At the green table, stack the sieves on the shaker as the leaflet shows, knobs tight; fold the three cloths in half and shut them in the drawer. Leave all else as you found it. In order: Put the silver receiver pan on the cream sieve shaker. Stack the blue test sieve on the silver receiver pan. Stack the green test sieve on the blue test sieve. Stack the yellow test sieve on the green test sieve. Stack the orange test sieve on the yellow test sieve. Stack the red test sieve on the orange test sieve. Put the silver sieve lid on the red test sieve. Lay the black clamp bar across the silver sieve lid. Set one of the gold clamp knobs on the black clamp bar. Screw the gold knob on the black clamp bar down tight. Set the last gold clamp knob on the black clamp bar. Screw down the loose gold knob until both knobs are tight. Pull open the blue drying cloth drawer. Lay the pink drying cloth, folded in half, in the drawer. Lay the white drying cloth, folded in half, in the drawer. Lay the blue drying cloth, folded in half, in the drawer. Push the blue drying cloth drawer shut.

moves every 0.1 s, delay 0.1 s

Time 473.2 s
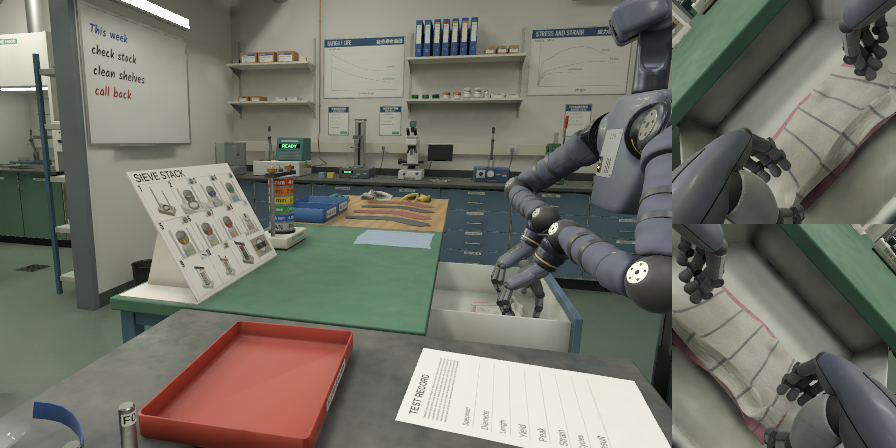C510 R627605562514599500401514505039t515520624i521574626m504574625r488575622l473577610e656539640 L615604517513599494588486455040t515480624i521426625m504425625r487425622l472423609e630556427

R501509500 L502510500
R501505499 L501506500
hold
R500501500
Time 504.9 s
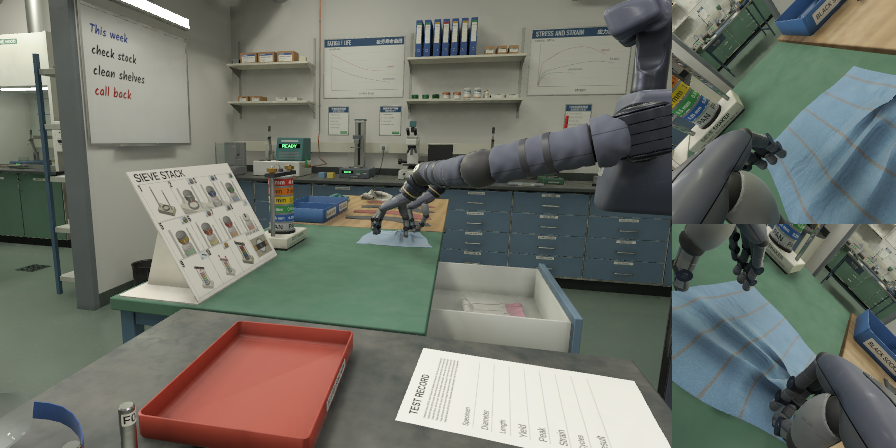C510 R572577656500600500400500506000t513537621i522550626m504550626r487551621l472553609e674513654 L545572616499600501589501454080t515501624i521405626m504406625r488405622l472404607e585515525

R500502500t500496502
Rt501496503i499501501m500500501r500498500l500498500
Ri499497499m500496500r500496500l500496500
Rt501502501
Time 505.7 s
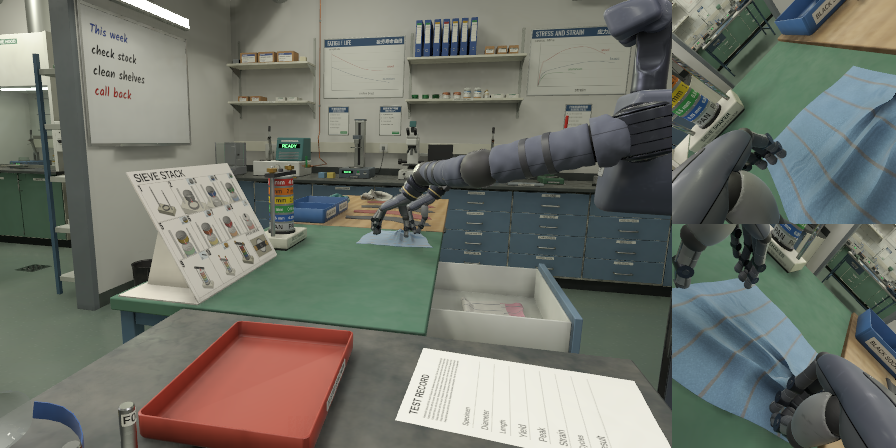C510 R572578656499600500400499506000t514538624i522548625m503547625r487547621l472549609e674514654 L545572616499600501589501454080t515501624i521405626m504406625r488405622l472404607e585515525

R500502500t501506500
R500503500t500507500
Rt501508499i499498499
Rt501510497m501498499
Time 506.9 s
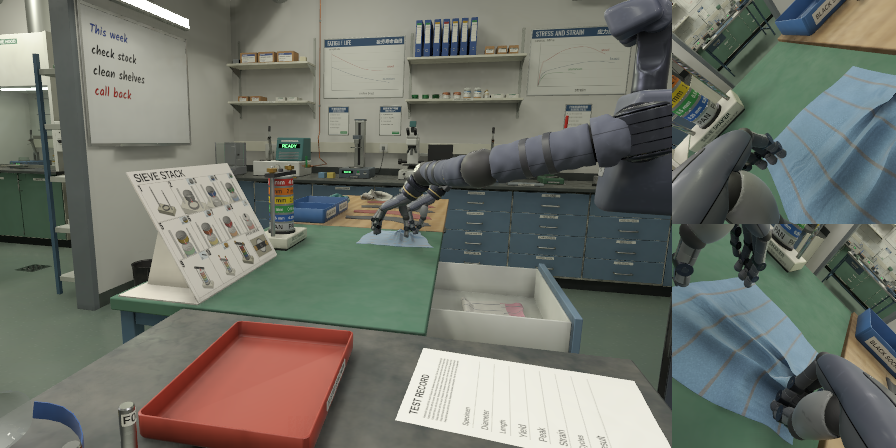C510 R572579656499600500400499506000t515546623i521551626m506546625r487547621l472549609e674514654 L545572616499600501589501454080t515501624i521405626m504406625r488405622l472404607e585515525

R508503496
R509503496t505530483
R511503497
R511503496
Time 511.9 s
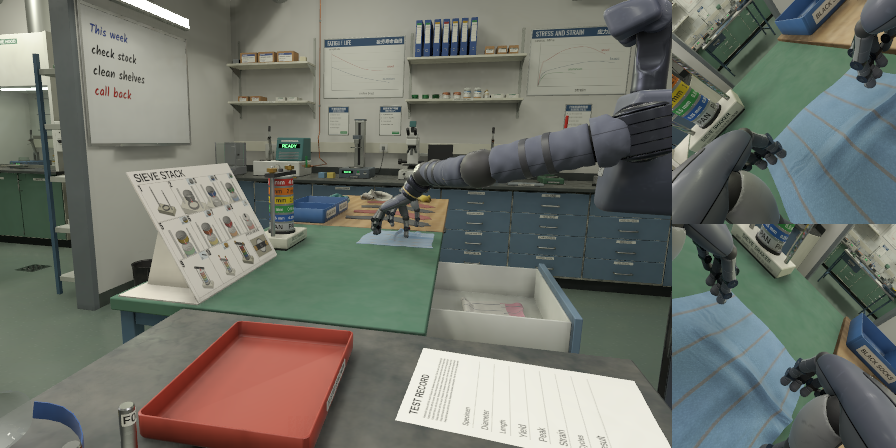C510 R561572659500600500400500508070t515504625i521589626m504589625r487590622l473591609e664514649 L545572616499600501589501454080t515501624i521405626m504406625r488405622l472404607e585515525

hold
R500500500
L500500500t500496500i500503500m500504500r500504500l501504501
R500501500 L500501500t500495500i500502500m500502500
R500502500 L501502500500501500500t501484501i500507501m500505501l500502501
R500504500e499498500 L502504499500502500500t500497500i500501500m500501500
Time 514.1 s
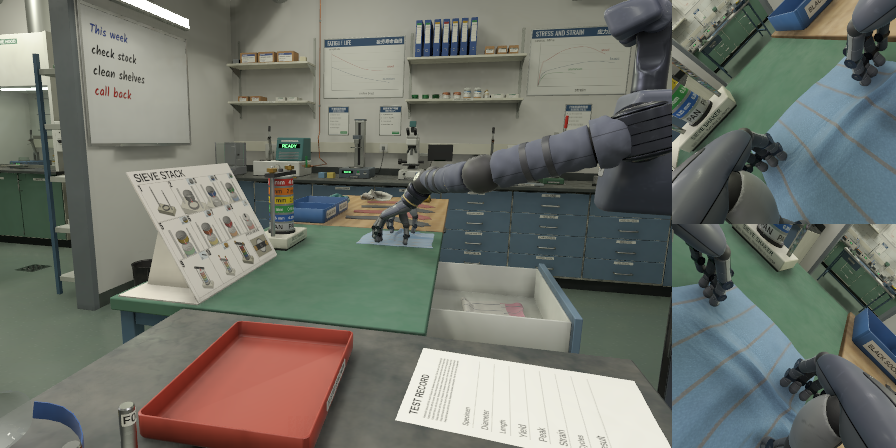C510 R561579659500600500400500509060t515511625i521586626m504585625r487582622l473584609e662516648 L546578616499600501588501452071t515496624i521410625m504410625r488409622l472407608e586518525

R500500500t501491499 L500500500
Rt501490500
Rt500494500 Lt500501500
Rt500500501
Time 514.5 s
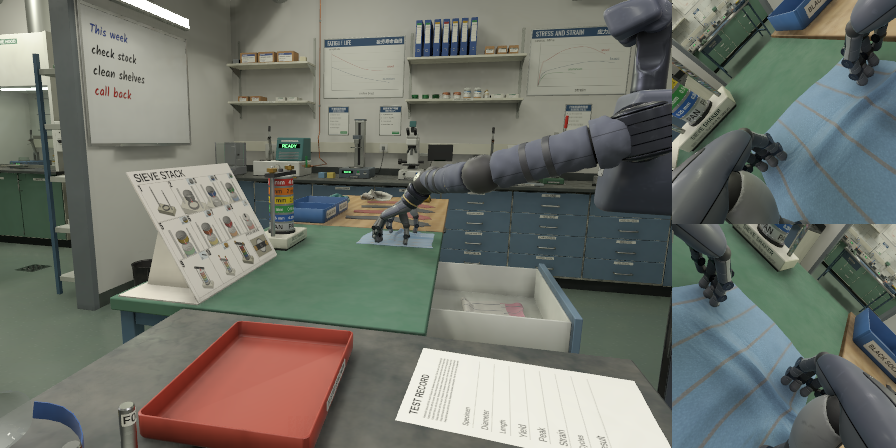C510 R561579659500600499400500509073t515501624i521589625m504589625r487590622l472591608e662516648 L546579616499600500588501452072t515496624i521410625m504410625r488409622l472407608e586519525

Rt500503500
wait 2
R500501500
R500502500500500501500t500501500
R500503500
R500504500
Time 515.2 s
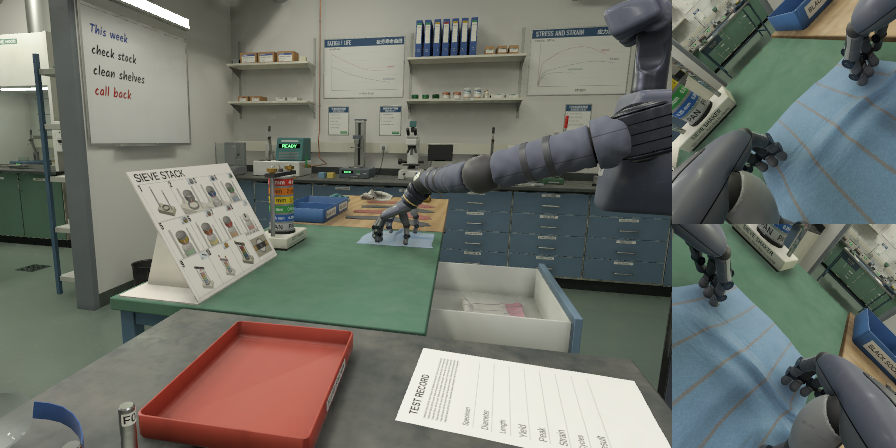C510 R561579659499600500400499509071t515503624i521590625m504589625r487590622l472591608e663516648 L546578616499600501588501452072t515497624i521410625m504410625r488409622l472407608e586518525

R500505500
Rt499502500
Rt499503500
R500504500
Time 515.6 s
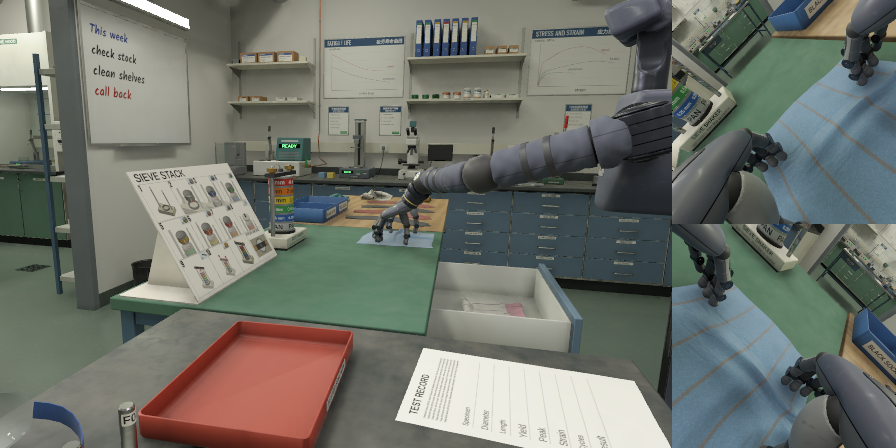C510 R560579659499600500400499509071t515503624i521590625m504589625r487590622l472591608e662516648 L546578616499600501588501452072t515497624i521410625m504410625r488409622l472407608e586518525

Rt500503501
Rt500504501
Rm499500501
Rm500500501
hold
Rt500504500
hold
Rt500505500
Ri500496500m500498499r500498500l500497501
Rt500506500i500493501m500495500r500495500l500493501
hold
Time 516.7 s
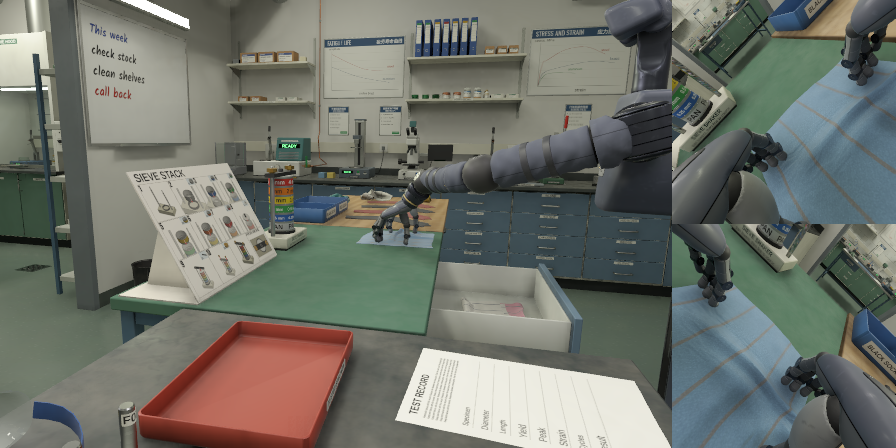C510 R560579659499600500400499509071t515503624i521589625m504589625r487590622l472591609e662516648 L546578616499600501588501452072t515497624i521410625m504410625r488409622l472407608e586519525

Ri500494500m500495500r500495500l500496500
Rt500501500m500495500r500495500l500497500
R501504500i500496500m500495500r500495500l500496500
Ri500495500m500495500r500495500l500496500
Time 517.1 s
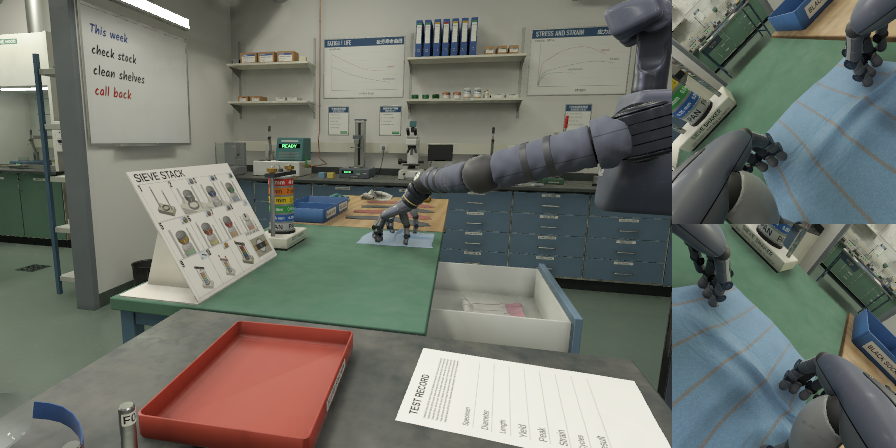C510 R560579659499600500400499509064t515503624i521581625m504585625r487583622l473583609e662516648 L546578616499600501588501452072t515497624i521410625m504410625r488409622l472407608e586519525

Rm500495500r500495500l500497500
Ri500495500m500495500r500495500l500496500
R501505500i501495500m500495500r500495500
Ri501495500m500495500r500495500l500496500
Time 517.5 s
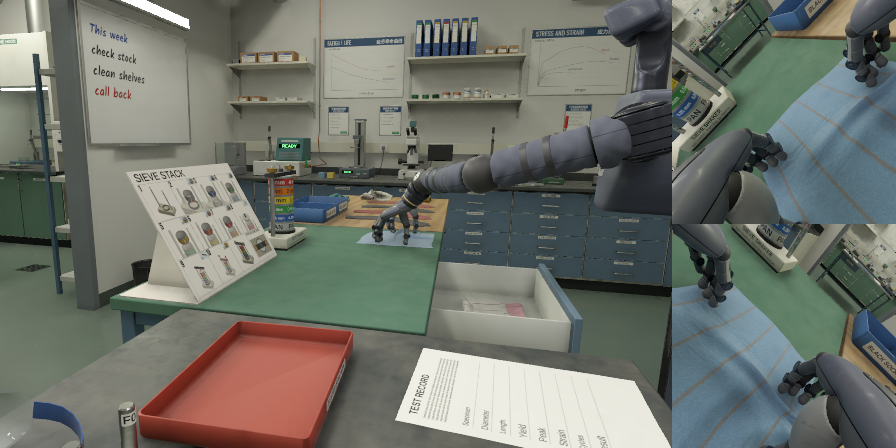C510 R560579659498600500400499509061t515503624i520576625m504582625r487577622l472579610e662516648 L546578616499600501588501452072t515497624i521410625m504410625r488409622l472407608e586519525

Ri500495500m500495500r500495500l500496500
Ri500495500m500495500r500495500l500496500
Ri500495500m500499500r500495500l500496500
Ri500495500r500495500l500496500
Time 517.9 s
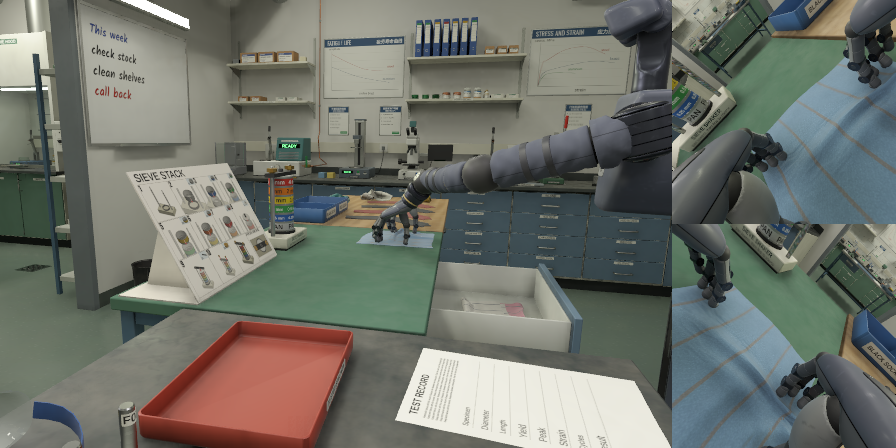C510 R560579659498600500400498509058t515502624i521569625m504581626r487570622l472573609e662516648 L546578616499600501588501452072t515497624i521410625m504410625r488409622l472407608e586518525

Ri500494500r500495500l500495500
Ri500494500r500495500l500495500
R502505500t500507500i500496499r500501500l500500499
Rt501522500i499489497m500494499r500502500l500501500
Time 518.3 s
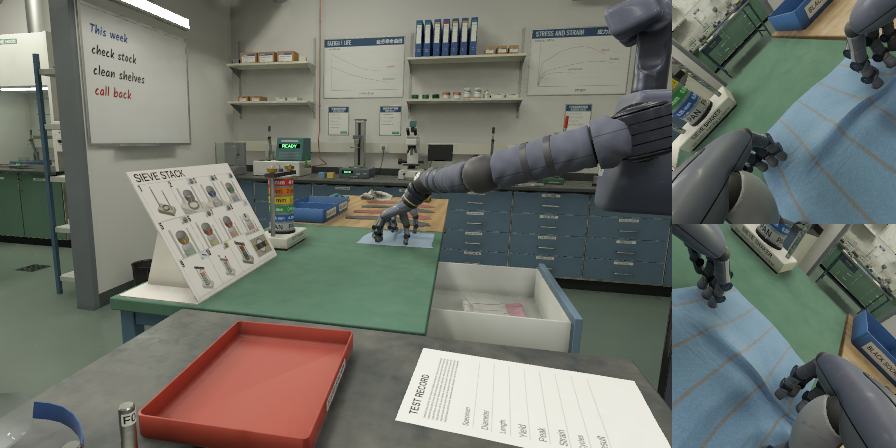C510 R560579659498600500400498509055t515503624i521567626m504580626r487564622l472568610e662516648 L546578616499600501588501452072t515497624i521410625m504410625r488409622l472407608e586519525

Rt502535496i499482494m500490498r500502500l500501500
Rt503541492i499481493m500488497r500499500l500498500
Rt503538490i499484495m500489498r500495500l500494500
R498503500t502522492i499487497m500489499r500490500l500490500
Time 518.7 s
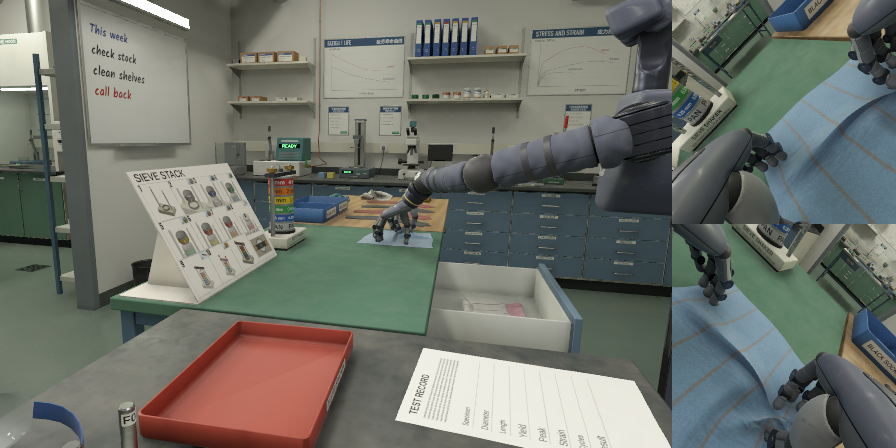C510 R561579659499600500400499509015t516531622i520550621m504571624r487566622l472568609e663517648 L546578616499600501588501452072t515497624i521410625m504410625r488409622l472407608e586519525

R501503501i500486496m500491499r500491500l500491500
Rt503521492i501485495m500492499r500491500l501492500
Rt503524490i501483494m500493499r500492500l501493500
Rt503525489i501482492m500494499r500493499l500494500
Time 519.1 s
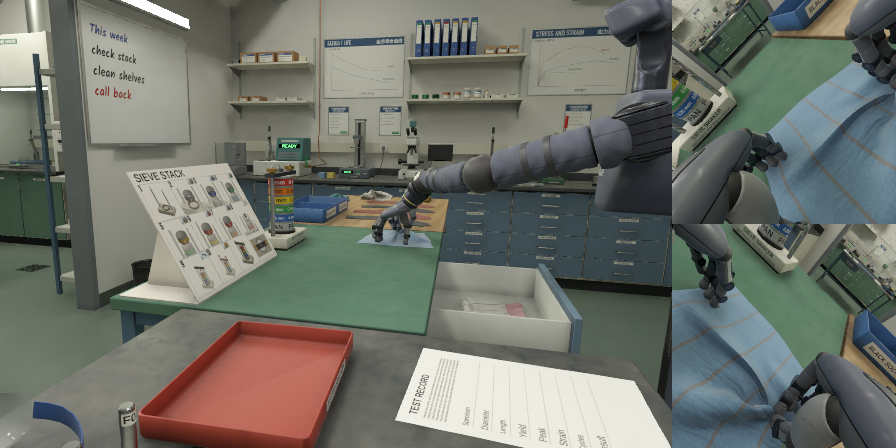C510 R560579658498600499400498509004t515534622i518547623m504559622r487556622l472557609e662517648 L546578615499600501588501452072t515497624i521410625m504410625r488409622l472407608e586519525

R501505502t503527488i499482491m500494499r500493499l500494500
Rt503528488m500494499r501493497
R502505501r502494497
Rt503529488m501494499r501495498
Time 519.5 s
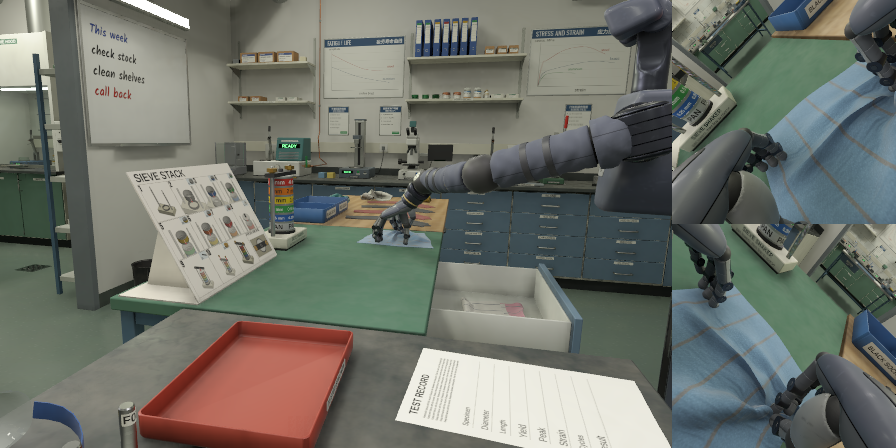C510 R560579659498600500400498509001t516535622i521546624m504554622r487548622l472550610e662517647 L546578615499600501588501452072t515497624i521410625m504410625r488409622l472407608e586518525

Rt503529487m501494498r501498499
hold
Rt503529486m500493497r500499500
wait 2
Rr500499499
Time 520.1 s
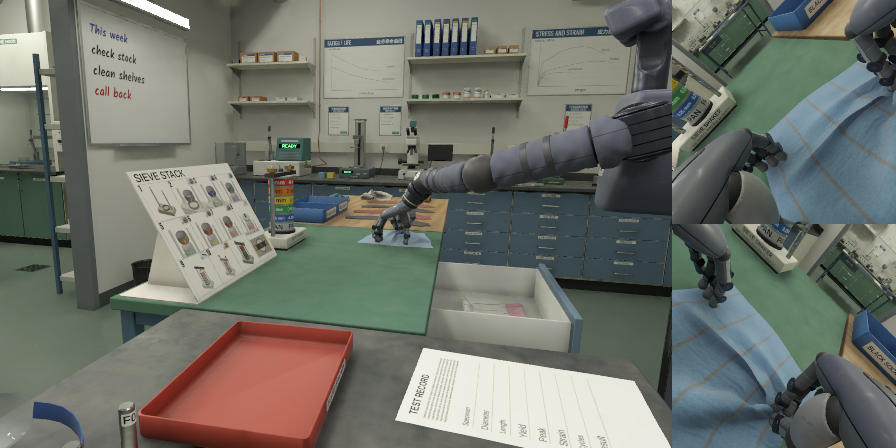C510 R560579659498600499400498509000t516535623i521547625m504553624r488545620l472549609e662517648 L546578616499600501588501452072t515497624i521410625m504410625r488409622l472407608e586519525

Rr500498499 L500502501
L500503501500500501500
hold
L499503500
L499503500
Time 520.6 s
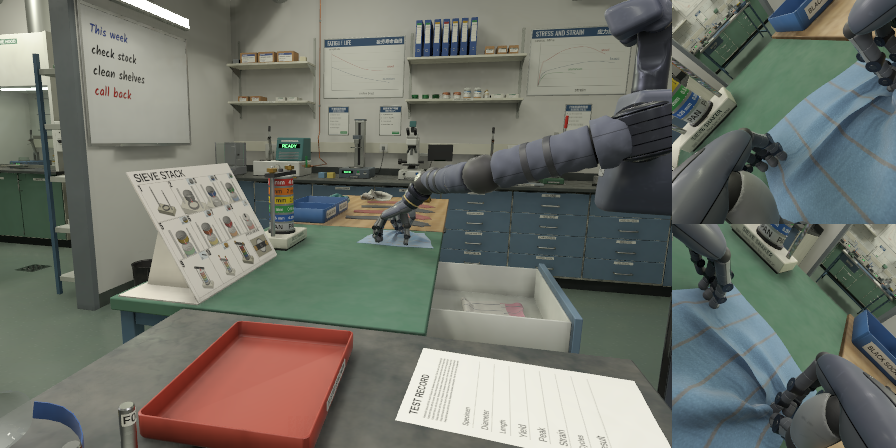C510 R560579659498600499400498509000t516535623i522547625m504552624r488543620l472549609e662517648 L546579616498600501588502452072t515497624i521410625m504410625r488409622l472407608e587519525

Lt500499501
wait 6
Lt500499500
hold
hold
Lt500496499i500506500m500505500r500505500l500505501
Lt500496500
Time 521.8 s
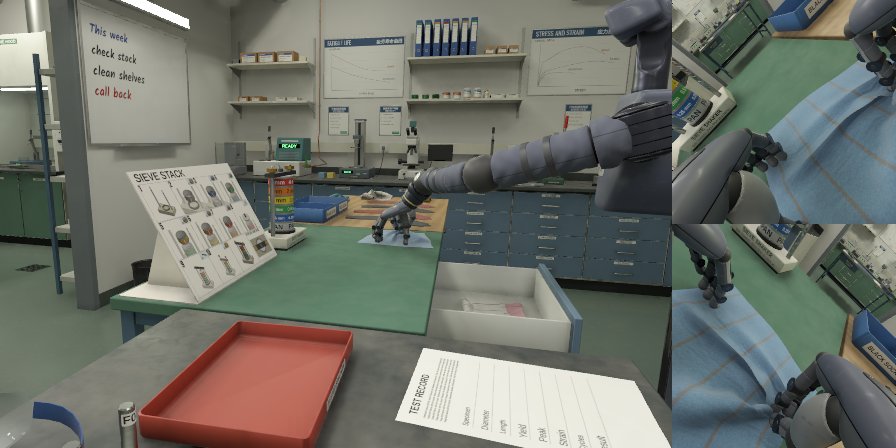C510 R560579659498600500400498509000t516535623i522547625m504552624r488543620l472549609e662517647 L546579616498600501588502452072t515497625i521410625m504410625r488409622l472407608e587519525

Lt500495500i500506500m500505500r500505500l500506501
Lt500494500i500506500m500505500r500505500l500506500
Li500505500m500505500r500505500
Lt500494500i500505500m500505500r500505500l500504500
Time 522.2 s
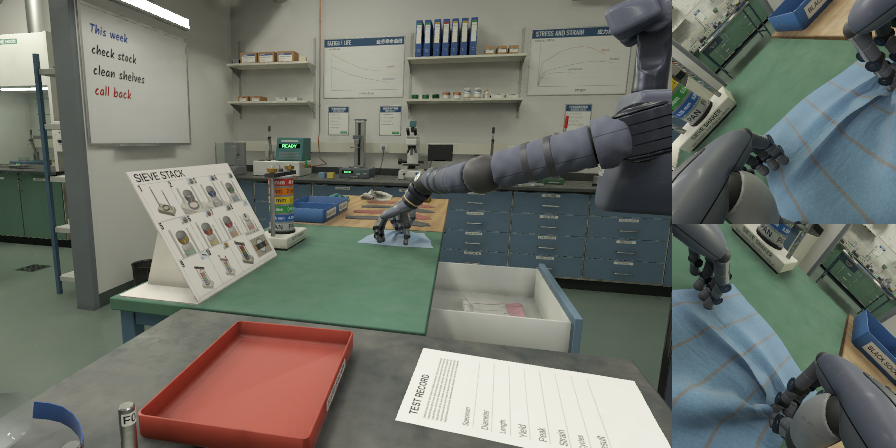C510 R560579659498600500400498509000t516535623i522547625m504552624r488543620l472549609e662517647 L546579616498600501588502452064t515496624i521418625m504416625r488416622l472417609e587519525

Lt500493500i500505500m500505500r500505500l500505500
Li500505500m500505500r500505500l500505500
Lt501493500i500505500m500505500r500505500l500505500
Lt501493500i500505500m500505500r500505500l500505500
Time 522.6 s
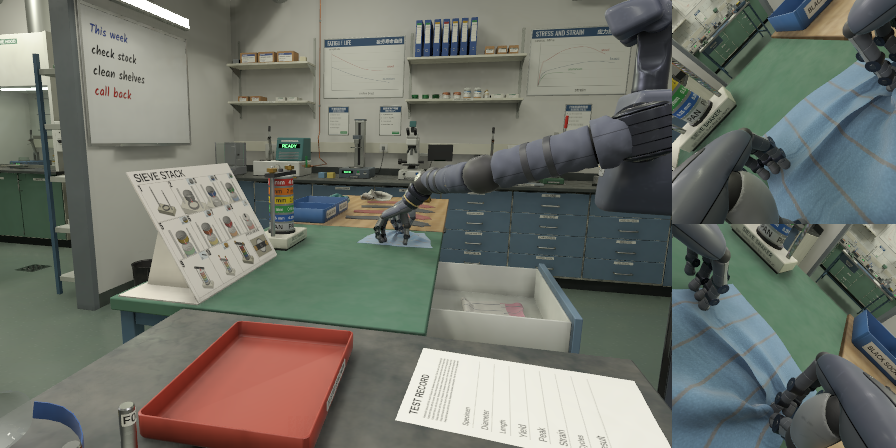C510 R560579659498600500400498509000t516535623i522547625m504552624r488543620l472549609e662517647 L546579616498600501588502452056t514494624i521424625m504421625r488423622l472422609e587519525

Lt501493500i500504500m500505500r500505500l500505500
Lt500493501i500504500m500505500r500505500l500505500
Lt500492501i500504500m500505500r500505500l500505500
Lt500497500i500504500m500505500r500505500l500505500
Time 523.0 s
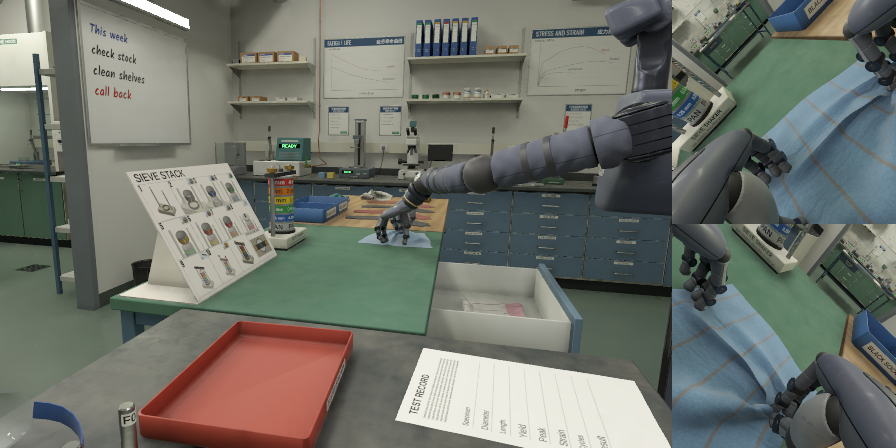C510 R560579659498600500400498509000t516535623i522547625m504552624r488543620l472549609e662517647 L546579616498600501588502452049t515492624i521430625m504426625r488429622l472429609e587519525

Li500504500m500505500r500505500l501505500
L498502500i500504500m500505500r500505500l501505500
Li500505500m500506500r500505500l500505500
L499503500i500505500r500505500l500505500
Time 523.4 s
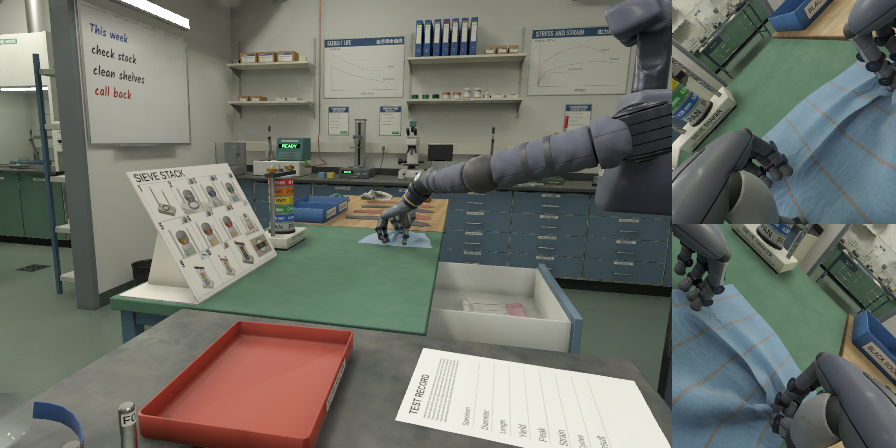C510 R560579659498600499400498509000t516535623i522547625m504552624r488543620l472549609e662517647 L546579616498600501588502452043t515492624i521435625m504432626r488435622l473435609e587519525

Li500505500m500506499r500505500l500505500
Li500505500m500506499r500505500l500505500
Li500505500m500506499r500505500l500505500
Li500505500m500505500r500505500l500505500
